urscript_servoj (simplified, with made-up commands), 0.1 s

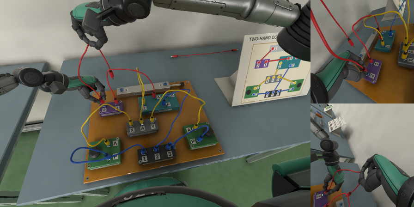R joints 100 33 -87 106 65 -40 35, 513 96 1098, 24 30 -92, 57 73 38, 0, tips 18 39 107, 19 52 108, 7 45 63, -10 43 56, -22 42 51. L joints 74 62 -85 105 96 -39 -7, 480 130 889, -13 -24 -96, -71 70 -8, 5, tips 14 -37 125, 24 -57 126, 6 -57 125, -10 -43 56, -22 -41 51. Torso joints 272. Base. Head -11 49. Camera 117 -15 1316, 57 -13 -81, -20 -98 2
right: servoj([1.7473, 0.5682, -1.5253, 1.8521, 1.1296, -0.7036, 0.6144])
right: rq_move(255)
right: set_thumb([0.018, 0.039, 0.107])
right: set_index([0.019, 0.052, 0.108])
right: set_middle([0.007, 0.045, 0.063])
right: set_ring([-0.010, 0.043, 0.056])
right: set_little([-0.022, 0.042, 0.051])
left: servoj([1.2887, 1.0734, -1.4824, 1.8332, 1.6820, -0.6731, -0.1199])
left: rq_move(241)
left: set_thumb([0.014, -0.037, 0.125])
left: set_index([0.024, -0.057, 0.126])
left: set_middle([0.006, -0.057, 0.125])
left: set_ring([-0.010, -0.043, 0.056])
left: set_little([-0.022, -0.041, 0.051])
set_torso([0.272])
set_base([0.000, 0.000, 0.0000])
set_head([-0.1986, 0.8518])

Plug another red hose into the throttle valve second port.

right: servoj([1.7368, 0.5693, -1.5289, 1.8546, 1.1135, -0.6974, 0.6210])
right: set_thumb([0.019, 0.046, 0.102])
right: set_index([0.021, 0.045, 0.103])
right: set_ring([-0.010, 0.044, 0.056])
right: set_little([-0.021, 0.041, 0.051])
left: servoj([1.2810, 1.0698, -1.4840, 1.8271, 1.6804, -0.6670, -0.1255])
left: rq_move(255)
left: set_thumb([0.017, -0.054, 0.119])
left: set_index([0.021, -0.046, 0.122])
left: set_middle([0.006, -0.050, 0.122])
left: set_little([-0.021, -0.041, 0.051])
